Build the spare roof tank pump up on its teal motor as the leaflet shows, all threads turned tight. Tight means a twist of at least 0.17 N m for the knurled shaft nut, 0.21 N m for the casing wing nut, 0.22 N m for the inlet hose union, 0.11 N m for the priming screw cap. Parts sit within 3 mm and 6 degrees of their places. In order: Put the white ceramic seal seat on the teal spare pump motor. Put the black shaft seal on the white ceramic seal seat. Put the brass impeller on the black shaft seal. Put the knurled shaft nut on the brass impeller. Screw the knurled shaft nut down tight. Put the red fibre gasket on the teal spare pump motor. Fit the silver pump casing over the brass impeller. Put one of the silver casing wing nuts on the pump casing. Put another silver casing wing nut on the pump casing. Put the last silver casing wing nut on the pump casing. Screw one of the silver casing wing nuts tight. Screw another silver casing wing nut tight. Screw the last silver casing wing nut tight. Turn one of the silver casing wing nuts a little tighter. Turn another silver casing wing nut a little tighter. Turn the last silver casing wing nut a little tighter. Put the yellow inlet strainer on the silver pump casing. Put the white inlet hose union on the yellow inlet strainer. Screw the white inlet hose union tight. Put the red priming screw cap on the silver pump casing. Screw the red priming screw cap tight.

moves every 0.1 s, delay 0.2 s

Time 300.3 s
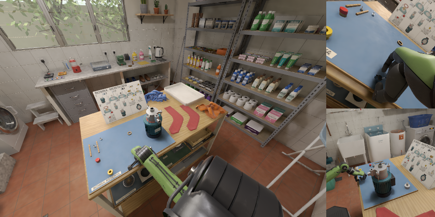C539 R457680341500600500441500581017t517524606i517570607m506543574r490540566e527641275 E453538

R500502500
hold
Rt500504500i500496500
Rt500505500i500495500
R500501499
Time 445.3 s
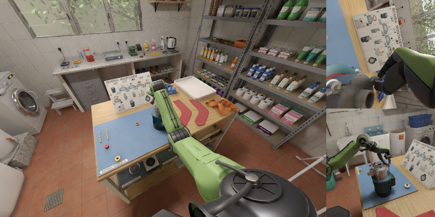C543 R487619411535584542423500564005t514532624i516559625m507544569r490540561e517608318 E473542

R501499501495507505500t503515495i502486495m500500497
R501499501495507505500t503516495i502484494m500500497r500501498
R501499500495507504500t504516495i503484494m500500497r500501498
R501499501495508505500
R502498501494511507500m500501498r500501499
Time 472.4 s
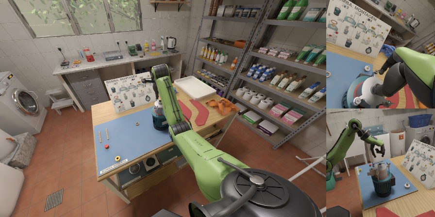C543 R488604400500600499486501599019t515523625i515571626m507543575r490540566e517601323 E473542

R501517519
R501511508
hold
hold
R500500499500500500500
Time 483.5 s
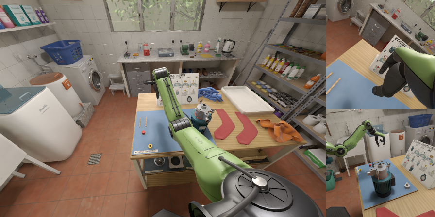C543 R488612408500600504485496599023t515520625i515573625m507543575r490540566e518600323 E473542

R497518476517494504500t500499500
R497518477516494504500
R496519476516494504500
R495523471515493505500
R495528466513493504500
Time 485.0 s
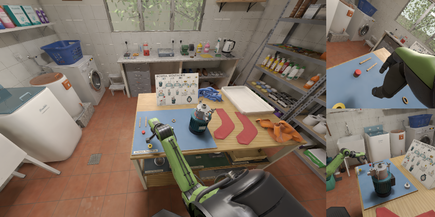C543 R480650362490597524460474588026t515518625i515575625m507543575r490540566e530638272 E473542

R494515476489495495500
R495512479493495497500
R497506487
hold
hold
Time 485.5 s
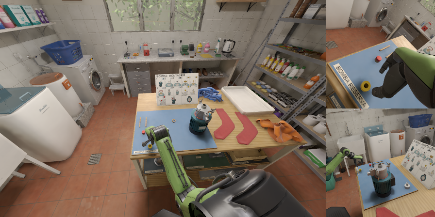C543 R478659349500600501452499588026t515518625i515575625m507543575r490540566e523638269 E473542

hold
hold
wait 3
R498509500500499500500
R496518500
R497523499
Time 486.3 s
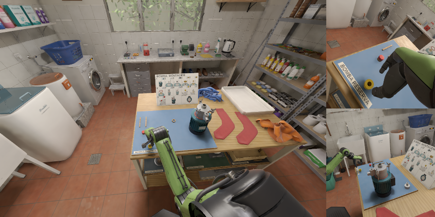C543 R478659348500600500451500587026t515518625i515575625m507543575r490540566e523638268 E473542

R499523499
R500519500
R500514500
R501509500
R500506500
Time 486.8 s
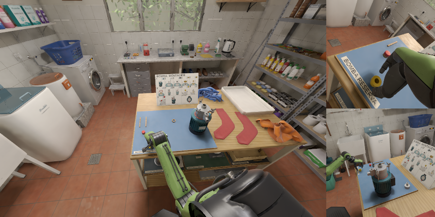C543 R476670348500600500450500587026t515518625i515575625m507543575r490540566e524639266 E473542

hold
hold
Rt501506500i500496500
Ri500495500
Rt500506500i500495500
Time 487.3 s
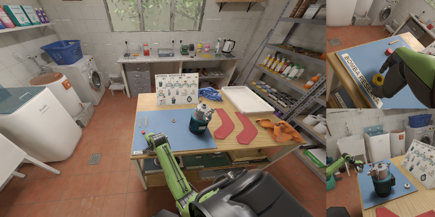C543 R477673348500600500450500587026t515518625i515575625m507543575r490540566e524639265 E473542

Rt500505500i500495500
Rt500505500i500495500
Rt500505500i500495500
Rt500502499i500498499
Rt500506498i501494498m500500498r500500499
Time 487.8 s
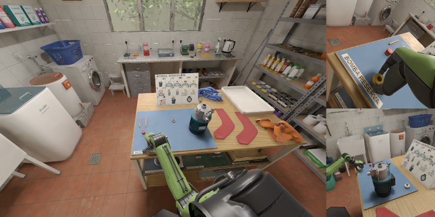C543 R477673348500600500450500587015t515526625i515568626m507543575r490540566e524639265 E473542

Rt500508498i501493498m500500497r500500497
Rm500500497
Rm500500497r500500497
Rm500500497r500500497
Rm500500497
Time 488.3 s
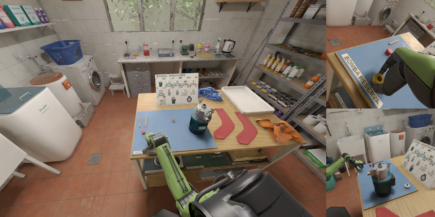C543 R477673348500600500450500587013t515528624i515567625m507543572r490540563e524639265 E473542

R500499500m500500497r500500497
R500493500
R500485501501500500500m500500497r500501498
R499472504505500503500
R498462508510501505500
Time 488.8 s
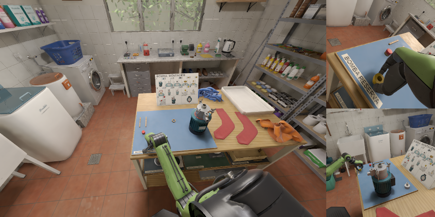C543 R477672348500600500450500587013t515528625i515567625m507543568r490540559e524639265 E473542

R497463509513501507500m500501499r500501499
R496468508515501509500
R495472507516501509500
R494472507516501509500
R491468509515500508500
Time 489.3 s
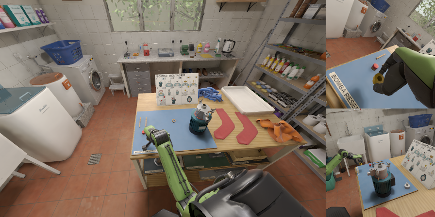C543 R475655352490598519453479585013t515528625i515567625m507544565r490542557e525639264 E473542

R487463513513499507500
R481459517509498505500
R476459518504498503500
R473462519500497502500
R472466518497497502500
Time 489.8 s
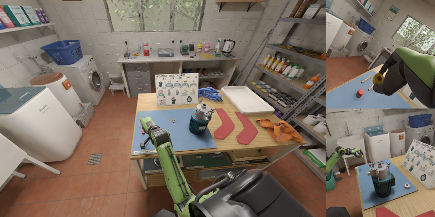C543 R468636359477588542457452577013t515528625i515567625m507544565r490542557e521639264 E473542

R473470517491499503500
R476475515487501504500
R482482511493500502500
R490489508502498499500
R496493505510496497500
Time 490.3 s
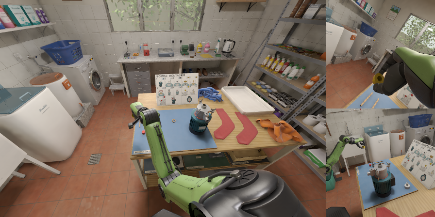C543 R454618369471591531457459580013t515528625i515567625m507544565r490542557e506630283 E473542

R496494505514495497500
R481490509509494497500
R463485514501493498500
R453484512495492496500
R453489507491491494500
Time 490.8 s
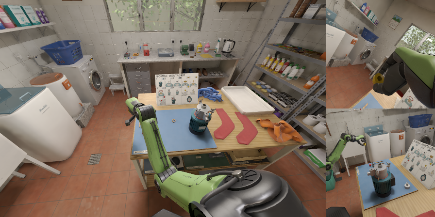C543 R448613373472587541449451571013t515528625i515567625m507544565r490542557e501627286 E473542

R460492504488491491500
R468493502488492490500
R473494502488493489500
R473496502488493488500
R472496500489493488500
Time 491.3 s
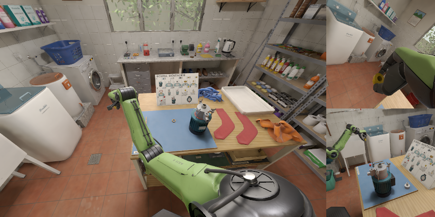C543 R427608377479595521433470568013t515528625i515567625m507544565r490542557e487608300 E473542

R472497497491494490500
R474498493494495492500
R478499491496495495500
R487500493
hold
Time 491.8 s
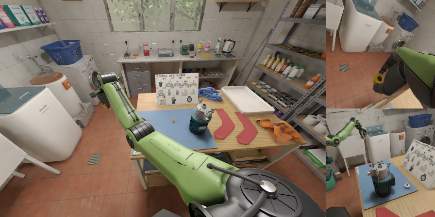C543 R413606375498600502422497563013t515528625i515567625m507544565r490542557e478585309 E473542

R500500500500500500500
hold
hold
hold
B500500495
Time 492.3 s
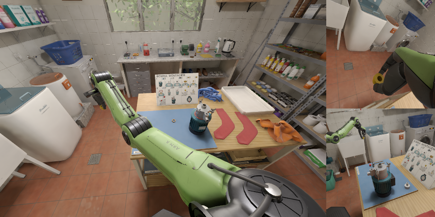C543 R410606374500600500421500561013t515528625i515567625m507544565r490542557e476581310 E473542

B500500486
B500500474
R502500501 B500500464
B500500454
R502500500 B500500446
B500500438
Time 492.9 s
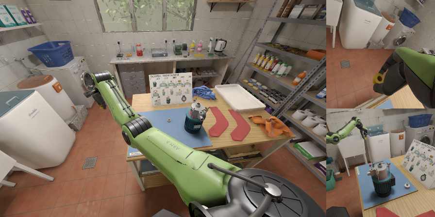C543 R410606374500600500421500561013t515528625i515567625m507544565r490542557e477581310 E473542

B500500432
B500500427
R501499500 B500500423
B500500420
B500500419
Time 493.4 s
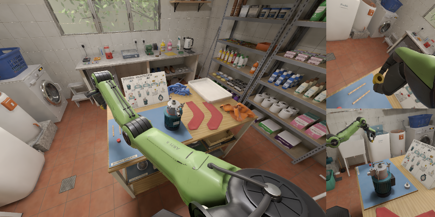C543 R410606374500600500421500561013t515528625i515567625m507544565r490542557e477582310 E473542

R500500500 B500500420
B500500422
B500500425
Rt501507498 B500500430
B500500436
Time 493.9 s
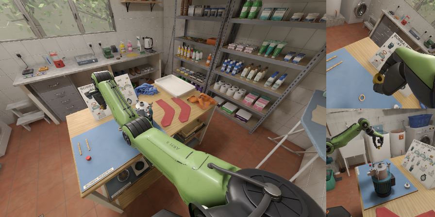C543 R410606374500600500421500561013t515528625i515567625m507544565r490542557e477582310 E473542

B500500443
R499500500 B500500451
B500500460
B500500470
R499500500 B500500481
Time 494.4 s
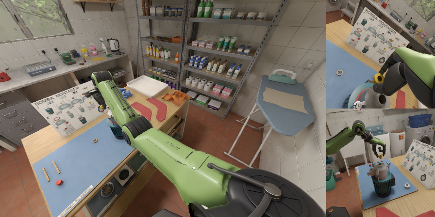C543 R410606374500600500421500561013t516528624i515567625m507544565r490542557e476582310 E473542

B500500491
R498500499
hold
hold
hold
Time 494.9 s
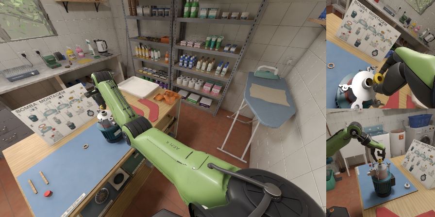C543 R410607374500600500421500561013t516528624i515567625m507544565r490542557e476582310 E473542

E501500
E515501
E542503
E575506
E599508
E606508
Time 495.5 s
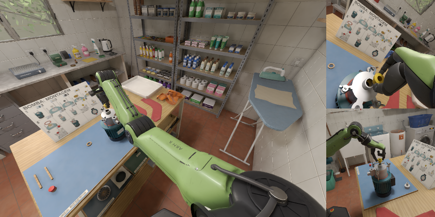C543 R418606379500600500424500565013t516528624i515567625m507544565r490542557e481582311 E476542

E592507
E561504
hold
hold
hold
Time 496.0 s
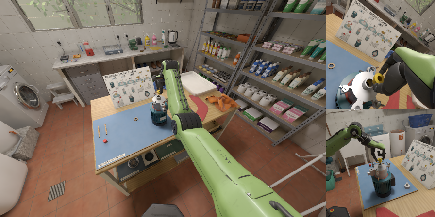C545 R498606399500600500464500593013t516528624i515567625m507544565r490542557e521581310 E504544

hold
hold
hold
R496502497500499500500
R493504495500498500500
R494506497500498500500
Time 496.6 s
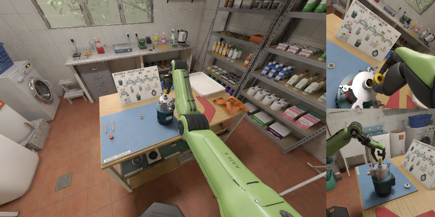C545 R505606399500600500468500595013t516528624i515567625m507544565r490542557e525581309 E507544

R497507499
R499508500
R500508500
R500508500
R500508499500499500500
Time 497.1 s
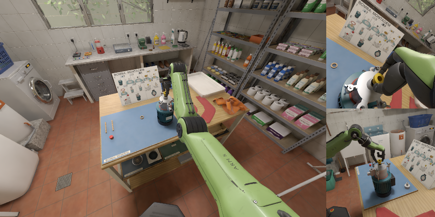C545 R503609398500600500465500594013t516528624i515567625m507544565r490542557e524583308 E507544

R500508499
R500507500
hold
R500501500
hold
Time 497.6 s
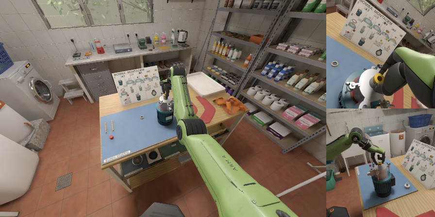C545 R503613398500600500465500594013t516528624i515567625m507544565r490542557e524585307 E507544

hold
hold
hold
R501500500500500500500
hold
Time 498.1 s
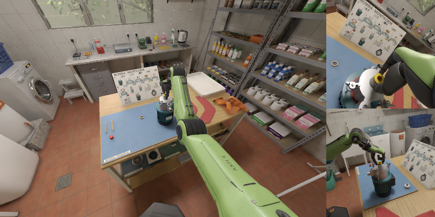C545 R503613398500600500465500594013t516528624i515567625m507544565r490542557e524585307 E507544

Rt500506499
hold
hold
Rt500503499i501496499
Rt500501500i500501500
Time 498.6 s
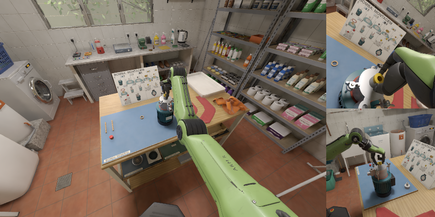C545 R503613398500600500465500594013t516528624i515567625m507544565r490542557e524585307 E507544

Rt500499500i500502500
Rt500497500i500503500
Rt500496500i500503500
Rt500495500i500503500
Rt500496500m500499504r500499504
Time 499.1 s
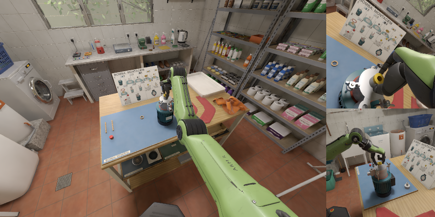C545 R503613398500600500465500594017t515525624i516570625m507544565r490542557e524585307 E507544

Rm500500506r500499505
Rm499500506r500499506
Rm499500505r500499505
R500498500
R500496500m500500502
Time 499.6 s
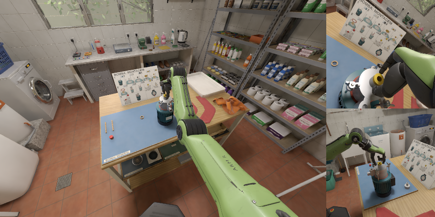C545 R503613398500600500465500594022t515521624i515573625m506544571r490541563e524585307 E507544

R500491500r500500501
R499486500m500500501
R499486500
R500493499
hold
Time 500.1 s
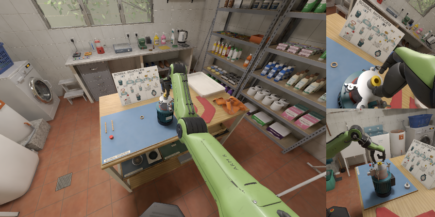C545 R503609398500600500465500594022t515521624i516573625m506543574r490540566e524584307 E507544

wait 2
Rt500498500i500502500m500500501
Rt500492501i501510502m500501510
Rt500481502i503520502m499514535
Rt500473500i505523500m498537547
Rt500476497i506519497m501557537
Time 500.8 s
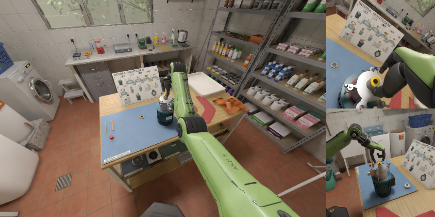C545 R503608397500600500465500594026t515518625i516576626m506543577r490540566e524583308 E507544

Ri505513497m501544516
Rm502526502
Rm501512499
Rt500499500
Rm500503500
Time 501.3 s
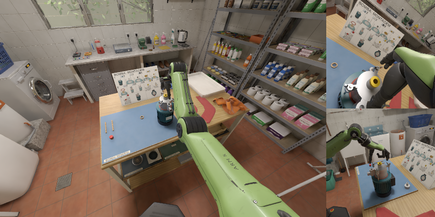C545 R503608397500600500465500594096t515489623i523605624m506600625r490540566e524583308 E507544

hold
hold
R500494500503501501500t500508501i500488501m500491500
R500488499506502503500t500511501i500484501m500488500
R501487498506505505500t500512501i500487500m500488500
